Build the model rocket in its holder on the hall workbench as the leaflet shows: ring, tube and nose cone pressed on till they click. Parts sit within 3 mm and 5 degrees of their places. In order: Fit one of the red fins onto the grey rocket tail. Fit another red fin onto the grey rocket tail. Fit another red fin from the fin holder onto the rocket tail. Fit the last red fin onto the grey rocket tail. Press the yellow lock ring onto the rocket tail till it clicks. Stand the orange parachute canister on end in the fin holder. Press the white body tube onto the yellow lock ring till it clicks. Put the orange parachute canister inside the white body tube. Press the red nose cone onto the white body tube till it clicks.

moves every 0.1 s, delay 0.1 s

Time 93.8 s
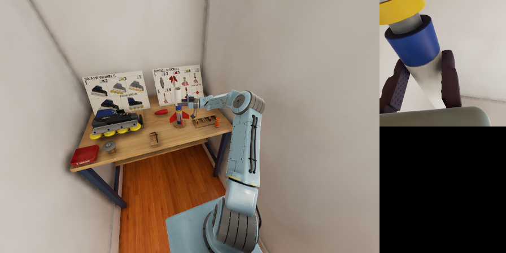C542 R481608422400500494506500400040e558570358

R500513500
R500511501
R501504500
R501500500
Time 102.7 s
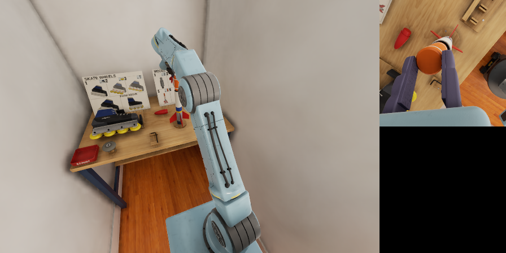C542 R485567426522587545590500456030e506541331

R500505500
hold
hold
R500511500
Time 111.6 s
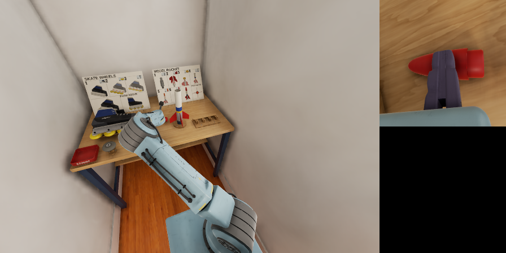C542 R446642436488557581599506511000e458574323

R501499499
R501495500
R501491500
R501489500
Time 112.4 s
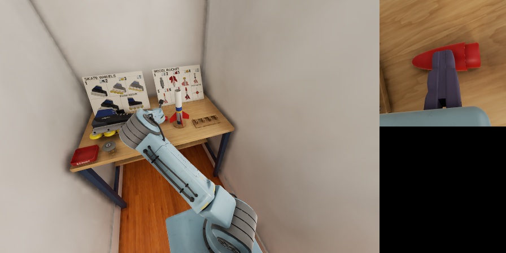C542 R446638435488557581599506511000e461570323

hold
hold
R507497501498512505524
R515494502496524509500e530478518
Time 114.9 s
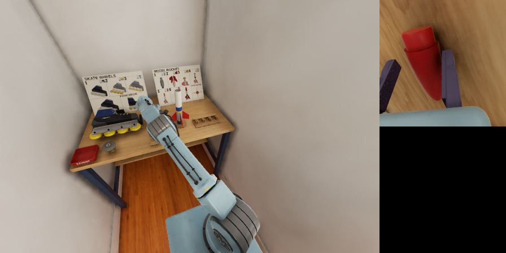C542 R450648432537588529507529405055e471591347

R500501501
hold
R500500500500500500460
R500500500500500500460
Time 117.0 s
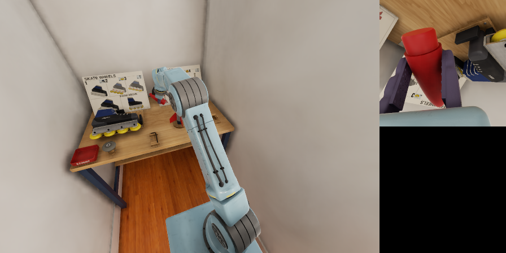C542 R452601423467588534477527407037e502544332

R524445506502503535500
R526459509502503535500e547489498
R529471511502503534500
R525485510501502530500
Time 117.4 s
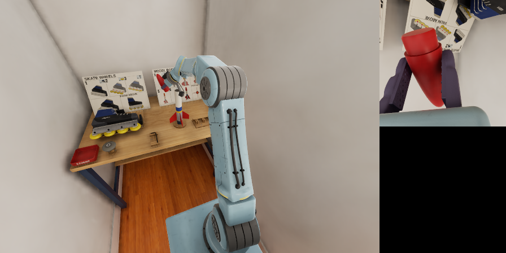C542 R462578425431561539462514409037e523535329

R518497507502502526500
R508504505501501518500
R504503503500501509500
hold
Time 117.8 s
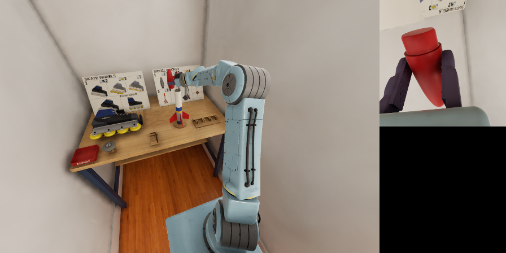C542 R470575428415531542456501410037e537537332

hold
hold
hold
R511500495
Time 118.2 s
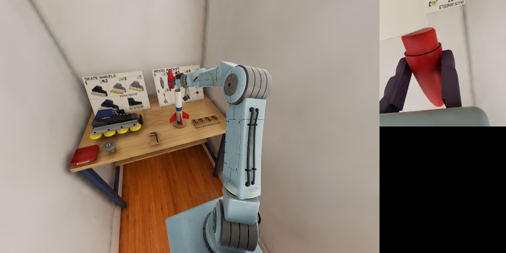C542 R470575428414529542456500410037e538537332

R521500490
R523500488
R517502490
R509503495
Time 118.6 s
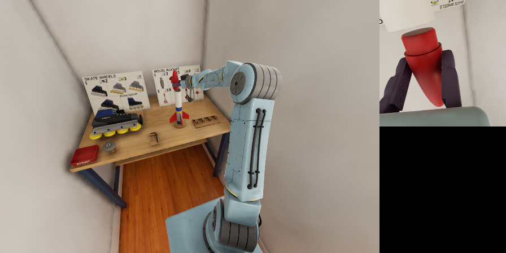C542 R478575424414529542455500410037e541535329

R503504499
R500506500
R500505500
R500503500
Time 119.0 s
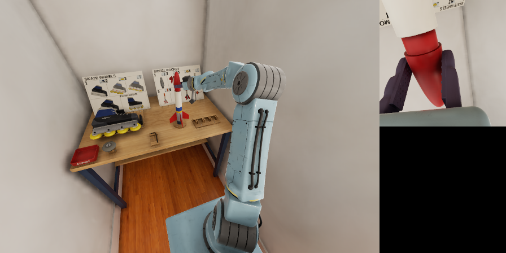C542 R479577423414530542456500410037e543534328

hold
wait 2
R500501500
R500502500
R500502500
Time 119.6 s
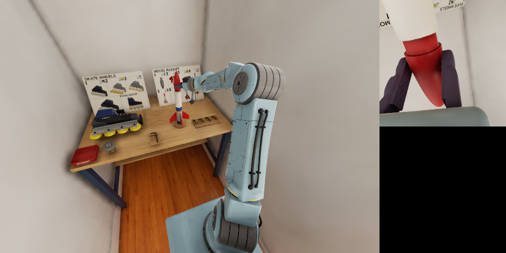C542 R479578423414530542456500410037e543535328

hold
hold
R500508500
R500515500
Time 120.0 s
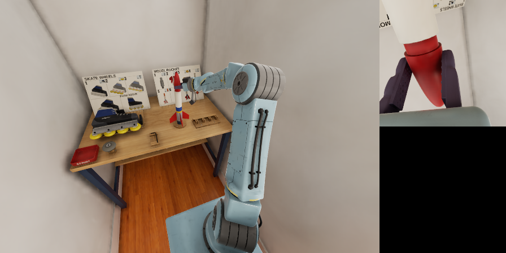C542 R479578423414530542456500410037e543535328

R500515500
R500512499
R500513500
R500511501
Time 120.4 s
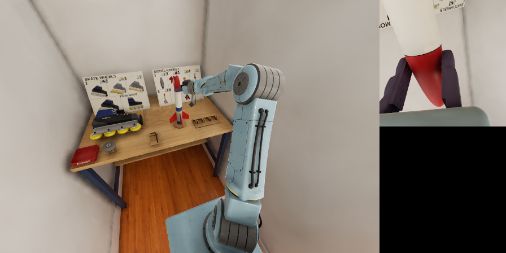C542 R479582423414528543456502410037e544536330

R500507502
R500503502
hold
R499503500
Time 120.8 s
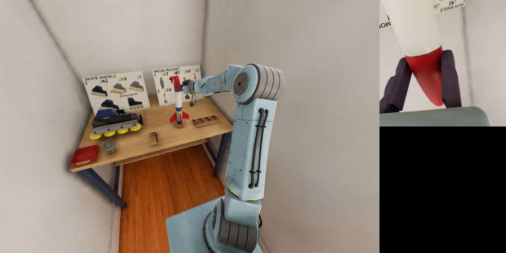C542 R479582423414528543456501410037e544536330

hold
hold
R500500500500500500500
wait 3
R500500500500500500516
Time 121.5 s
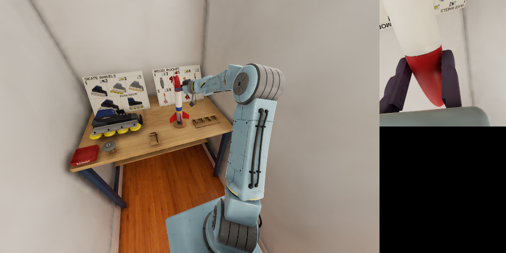C542 R479582423414529543456501410037e544535329

hold
hold
hold
hold
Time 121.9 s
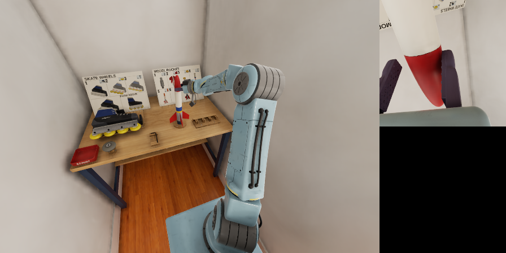C542 R479582423414529543456501410053e544535329

R499501498
R500502496499500499500
R507499492
R516494488499500500514
R522488481
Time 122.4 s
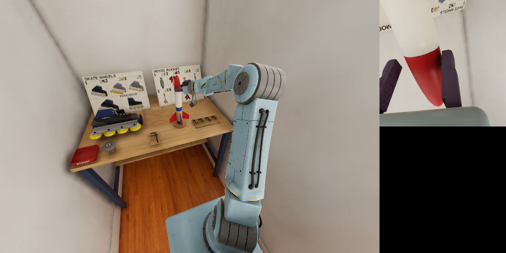C542 R480582421414530542456500410053e544534328

R522484476500499500518
R518483476
R513487481
R507492489
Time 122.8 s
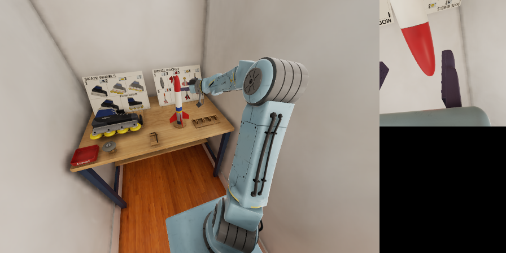C542 R489576412414530542456500410072e546529317

R502497496
hold
hold
hold
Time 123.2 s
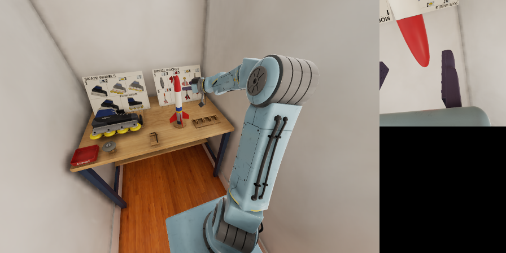C542 R491574409414530542456500410072e546527314

hold
hold
hold
hold
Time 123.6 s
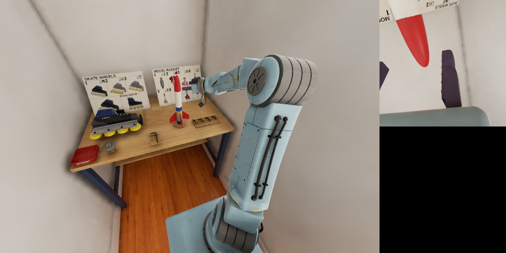C542 R491574409414530542456500410072e546527314

hold
hold
hold
hold
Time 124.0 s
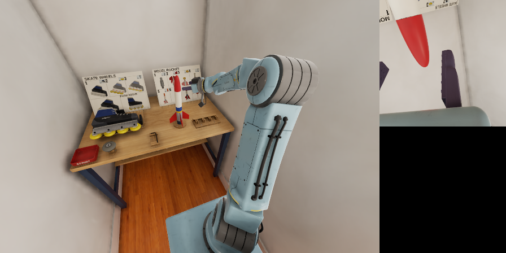C542 R491574409414530542456500410072e546527314

done
